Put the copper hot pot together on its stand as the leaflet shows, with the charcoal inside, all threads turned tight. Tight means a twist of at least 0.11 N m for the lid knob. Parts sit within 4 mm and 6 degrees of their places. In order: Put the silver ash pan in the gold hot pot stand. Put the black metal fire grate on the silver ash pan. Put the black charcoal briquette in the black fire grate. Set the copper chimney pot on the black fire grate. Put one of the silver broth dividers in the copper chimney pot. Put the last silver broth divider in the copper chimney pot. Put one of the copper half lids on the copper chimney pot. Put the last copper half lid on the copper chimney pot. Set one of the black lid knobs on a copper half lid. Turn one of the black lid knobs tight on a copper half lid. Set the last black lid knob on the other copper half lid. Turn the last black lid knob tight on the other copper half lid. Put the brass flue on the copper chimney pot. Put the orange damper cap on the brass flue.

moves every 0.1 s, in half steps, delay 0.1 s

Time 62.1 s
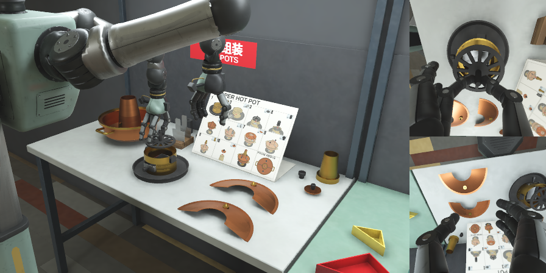C524 R502604527500600500424500565069t500456645i523543647m500542647r477543647e506517455 L452644587500600500563500578008t500514645i523422645m500489647r477422645e385541601

L497496499500502500500
hold
L496496499500500500500
hold
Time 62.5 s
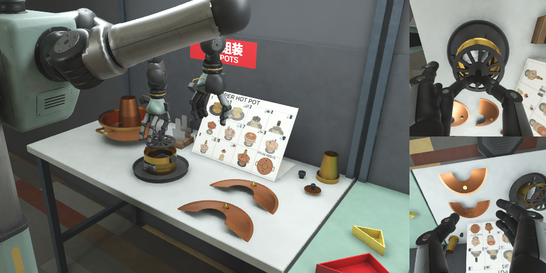C524 R502604526500600500424500565069t500456645i523543647m500542647r477543647e506517455 L452644587500600500564500577008t500514645i523422645m500489647r477422645e385541601

hold
L496496499
hold
L496496501
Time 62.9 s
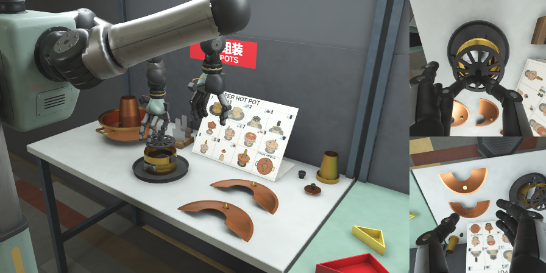C524 R502604527500600500424500565069t500456645i523543647m500542647r477543647e506517455 L452644587500600500563500577008t500514645i523422645m500489647r477422645e385541601

hold
L496496499
hold
L496502499
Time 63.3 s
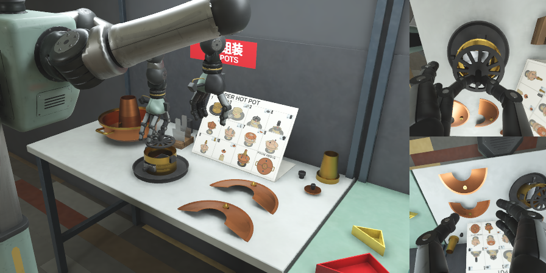C524 R502604527500600500424500565069t500456645i523543647m500542647r477543647e506517455 L452644588500600500563500577008t500514645i523422645m500489647r477422645e385541601

L494512502498500501500
L495524504499500503500
L496530506499500503500
L495528504
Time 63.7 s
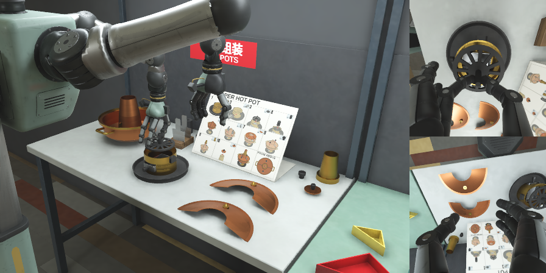C524 R502604527500600500424500565069t500456645i523543647m500542647r477543647e506517455 L451648588499600499563501577008t500514645i523422645m500489647r477422645e386543601

L494524502498500501500
L496520499
L497518499
L497516499
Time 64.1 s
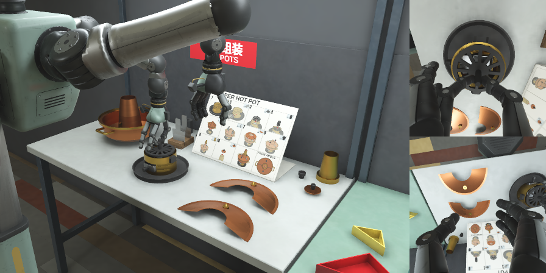C524 R502604527500600500424500565069t500456645i523543647m500542647r477543647e506517455 L451654589498600498563503577008t500514645i523422645m500489647r477422645e387547600

L497516499
L496510499
L496504499
hold
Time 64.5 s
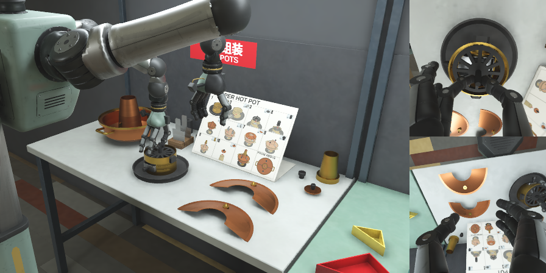C524 R502604527500600500424500565069t500456645i523543647m500542647r477543647e506517455 L451658589498600498563503577008t500514645i523422645m500489647r477422645e387550600

hold
L497498499t500487495m500520491
L497498499502500499500t500496498m500507497
Lt500501500m500499500
hold
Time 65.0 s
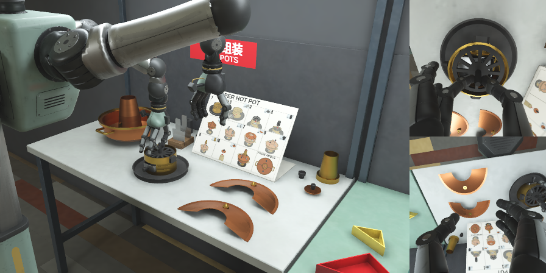C524 R502604526500600500424500565069t500456645i523543647m500542647r477543647e506517455 L451658589498600499563502577009t500515645i523422645m500488647r477422645e387550600

Lt500501500
Lm500500499
L497486499t500503500m500498500
L497472499t500507500i500492496m500492500r500492496
L496458499t500510500i500486492m500490500r500486492
